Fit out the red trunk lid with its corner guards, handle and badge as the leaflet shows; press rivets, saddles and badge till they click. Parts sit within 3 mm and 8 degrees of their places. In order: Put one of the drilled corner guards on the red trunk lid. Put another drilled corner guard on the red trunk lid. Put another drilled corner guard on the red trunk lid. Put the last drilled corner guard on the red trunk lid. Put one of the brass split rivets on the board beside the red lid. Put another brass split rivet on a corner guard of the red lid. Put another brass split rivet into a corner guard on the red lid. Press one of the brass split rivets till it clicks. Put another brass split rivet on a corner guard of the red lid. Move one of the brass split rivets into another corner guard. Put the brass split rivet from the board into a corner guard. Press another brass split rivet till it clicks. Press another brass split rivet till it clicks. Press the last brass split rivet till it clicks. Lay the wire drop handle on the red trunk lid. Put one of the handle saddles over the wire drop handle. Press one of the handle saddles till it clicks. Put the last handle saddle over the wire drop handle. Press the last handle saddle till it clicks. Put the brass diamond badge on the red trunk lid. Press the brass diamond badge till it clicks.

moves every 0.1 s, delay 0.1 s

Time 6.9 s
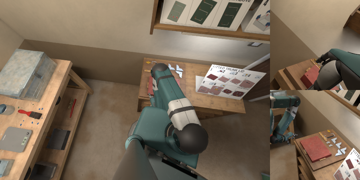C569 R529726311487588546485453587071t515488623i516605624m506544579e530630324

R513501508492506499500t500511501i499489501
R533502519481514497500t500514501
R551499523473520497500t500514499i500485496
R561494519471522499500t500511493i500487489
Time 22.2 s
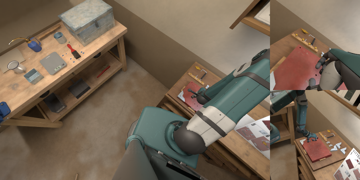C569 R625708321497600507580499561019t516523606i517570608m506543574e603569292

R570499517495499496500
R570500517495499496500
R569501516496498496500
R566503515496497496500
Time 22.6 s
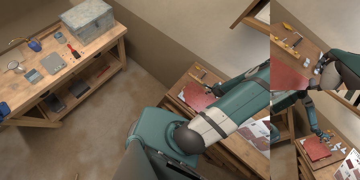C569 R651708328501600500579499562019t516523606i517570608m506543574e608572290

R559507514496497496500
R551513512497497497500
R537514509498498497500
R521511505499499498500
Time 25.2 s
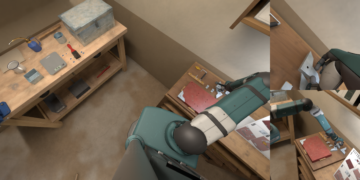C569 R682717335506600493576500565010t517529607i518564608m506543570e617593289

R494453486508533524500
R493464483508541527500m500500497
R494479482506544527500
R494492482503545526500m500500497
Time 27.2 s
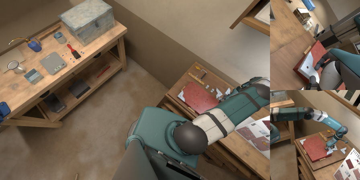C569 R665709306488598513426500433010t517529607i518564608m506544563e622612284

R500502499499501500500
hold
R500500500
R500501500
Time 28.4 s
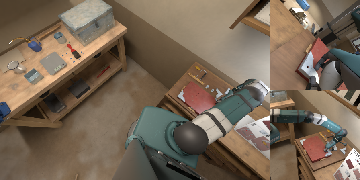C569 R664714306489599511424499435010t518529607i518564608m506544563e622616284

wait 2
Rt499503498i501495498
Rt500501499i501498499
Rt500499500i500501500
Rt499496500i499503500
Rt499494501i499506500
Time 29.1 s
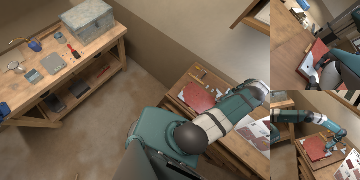C569 R663714306489599511424499435011t518528607i518563607m506544563e622615285

Rt499495500i499508500m500499505
Ri499508501m500500506
Rt500500499m500500506
R501498499501499500500i499504501m500500506
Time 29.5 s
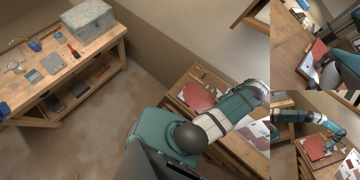C569 R663715306489599511424499435019t517523607i517570607m506544567e622615285

R504491500507494499500m500499505
R509483501513487498500i499500500
R515483502522477495500i500497500m500500502
R520489503528467492500
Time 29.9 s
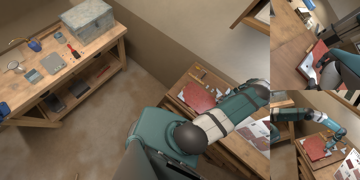C569 R666710306489597523434510426020t517523606i516574608m506543573e623603283

R522494504528461490500
R522498504525460488500
R522500504521459486500
R523501504518458485500
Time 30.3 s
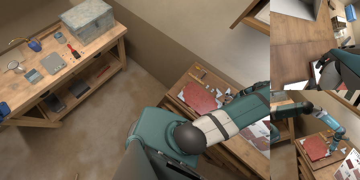C569 R673708309482585549479545413019t517523606i517571608m506543574e623593279

R523501505514456483500
R523500506511455481500
R523499506507455479500
R523500507504455478500
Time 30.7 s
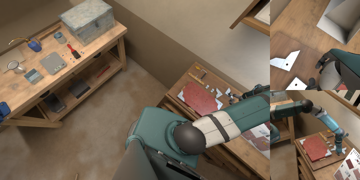C569 R683708311468580551544560433019t517523606i517571608m506543574e623589276

R522500507501456477500
R521501507497457476500
R520504507495458475500
R519508507492460475500
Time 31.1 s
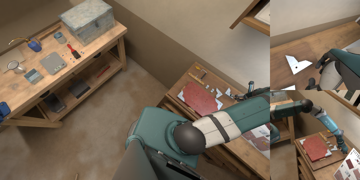C569 R692708313468590530590538481019t517523606i517571608m506543574e624588275

R518511507490463475500
R516513506489468477500
R511511505492479483500
R506508503496489490500
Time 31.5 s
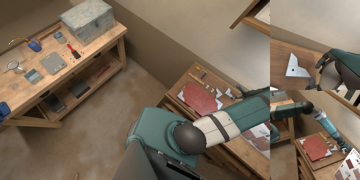C569 R702713314496600503594503535019t517523606i517571608m506543574e625594276

hold
R500502500500499499500
hold
hold
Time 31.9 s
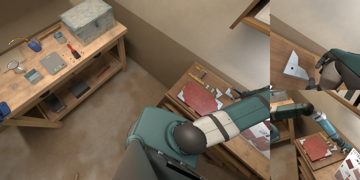C569 R703714315502600501592498540019t517523606i517571608m506543574e625595277

R500510499
R501520499
R504519502
R506511506
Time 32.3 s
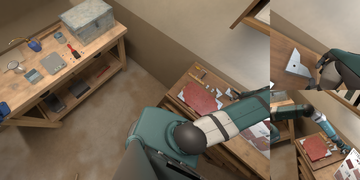C569 R703718315502600501592498540019t517523606i517571608m506543574e625599277

R510504511500499500500
R513501516500498500500
R513500520500498500500
R510500522500497500500
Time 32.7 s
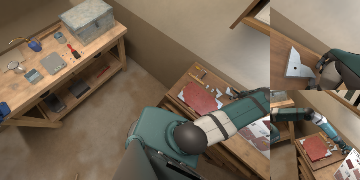C569 R708722320501600501591499542019t517523606i517571608m506543574e625609279

R506499523500497499500
R502497522501497499500
R494489515502500500500
R482481509503503502500
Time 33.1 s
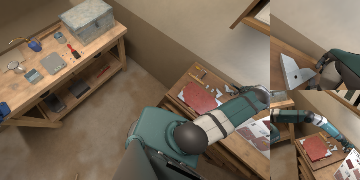C569 R710721329501600501589498545019t517523606i517571608m506543574e624611282

R463479510506505503500
R449484514509507504500
R459494512507506504500
R479502507503503503500
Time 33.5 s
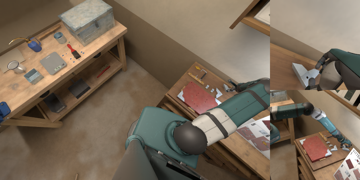C569 R694713334498599511593498538019t517523606i517571608m506543574e620594285

R493504504
hold
hold
R499500500
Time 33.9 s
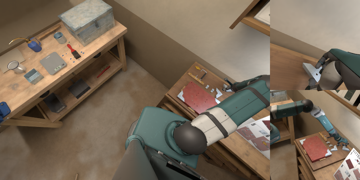C569 R690714335496599513593499536019t517523606i517571608m506543574e619594286

R501501501501502500500
R507502505508510502500
R513504509513517504500
R512506508512515503500
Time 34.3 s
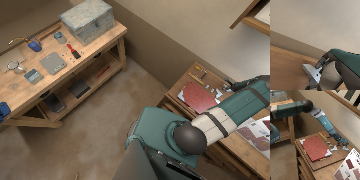C569 R692714337496598518595499531019t517523606i517571608m506543574e620596286

R508508505508509502500
R504509502504504500500
R501510500t500504500i501495500
R500506499
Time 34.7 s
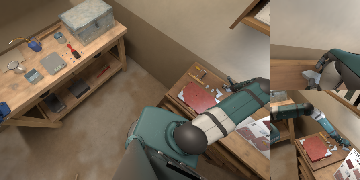C569 R695718340496595531599499516019t517523606i517571608m506543574e621603286

R500502499500500500500i501495500
Rt500502500i500495500
R500500500t500502500i500495500
Rt500502500i500495500
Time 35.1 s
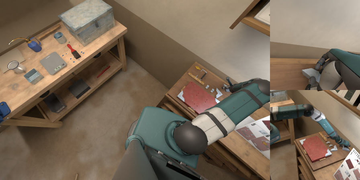C569 R695719339496595531599499515012t517527606i518565608m506543574e621603286

Rt500499500i501498499
Rt500502499i501497498m500500498
Rt500504498i501495497m500500497
Rt500505498m500500497
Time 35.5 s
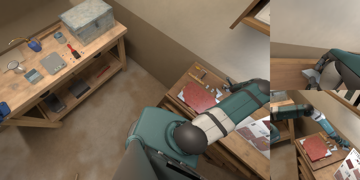C569 R695719340496595531599499515011t517527607i518563608m506543574e621603286

R500498500m500500497
R498488501497497500500i501494497m500500497
R493475501493492500500m500500497
R484461503483480500500m500500497
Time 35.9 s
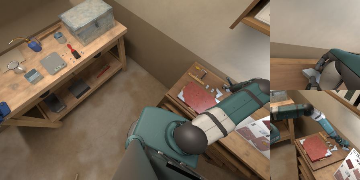C569 R694716340495596528598500519010t517528607i518564608m506544569e620598286

R475455504475467501500
R470462506471460502500m500500497
R469475507472457503500
R469488508474456504500m500500497
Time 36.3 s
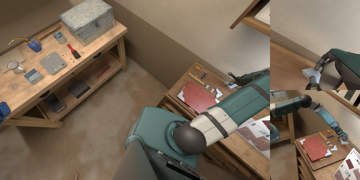C569 R686701339491599495583511554010t517528607i518563608m506544567e616585288

R469496508476455505500
R468500508479454505500
R467501507481453506500m500501499
R467501505482452508500
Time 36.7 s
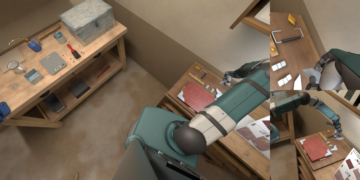C569 R671698341506589455526542587010t517528607i518563608m506544564e610585295

R467501505483451509500
R467501504486451510500
R468500503487452512500
R468500502488452514500
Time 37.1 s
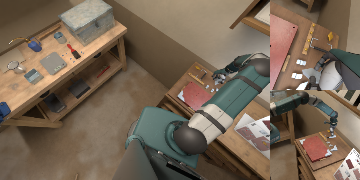C569 R659698342531580449460560569011t517528607i518563608m506545563e605587301

R468501501490452515500
R469501501492453516500
R470501501494454518500
R471503501495455520500
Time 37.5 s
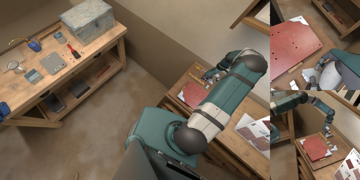C569 R646698343544583466416552516011t517528607i518563608m506545563e601589306

R472507501496457521500
R473512501497459522500
R473515501498462523500
R474518501498464524500
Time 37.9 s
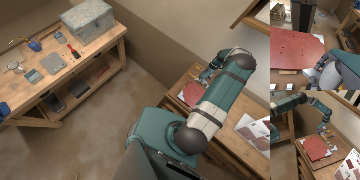C569 R635701345535592484411527464011t517528607i518563608m506545563e598593309

R476518502499468523500
R483514501500478516500
R491509501501489509500
R497504500500496504500
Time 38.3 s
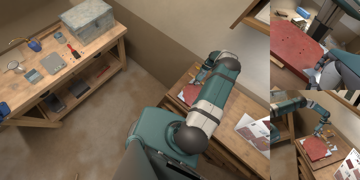C569 R624709345508599493433501426011t517528607i518563608m506545563e596605313

R500501500500499501500
hold
hold
R501507498
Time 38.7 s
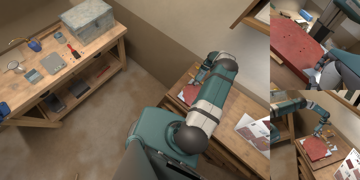C569 R623709346507600494435499424011t517528607i518563608m506545563e595605313

R501513497
R501514498
R500510499
R499505497
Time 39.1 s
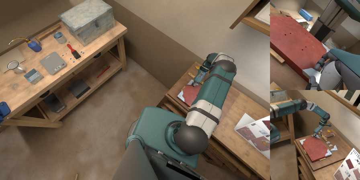C569 R624713345506600494434499425011t517528607i518563608m506545563e596609313

R500501497500501500500
R501501496
R501501496
hold
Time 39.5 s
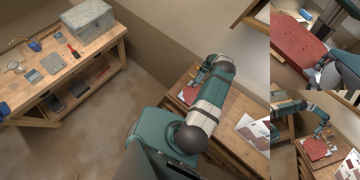C569 R624715344507600494434500425011t517528607i518564608m506545563e596609313

R500501497
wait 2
Rt501503499i501496499
Rt500501499i500499499
Rt500499500i500501500
Rt500497500i500504500
Rt499494501i499506500
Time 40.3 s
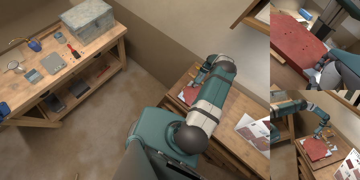C569 R624715343506600494434500425011t517528607i518564608m506545563e597609313

Rt500494500i499508500m500499505
R500500500t500497500i499507500m500500506
Rt500500499i499505500m500500506
R500499500500501499500i499503500m500500506
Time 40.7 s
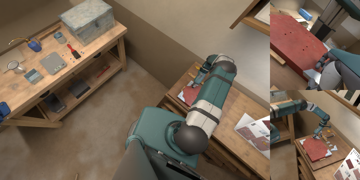C569 R624715343506600494434499425020t516522607i517571607m506544567e597609313

R504491499500506495500m500499505
R508483498500514489500i500499500
R515481496500525481500i500498500m500500502
R521485494501535475500
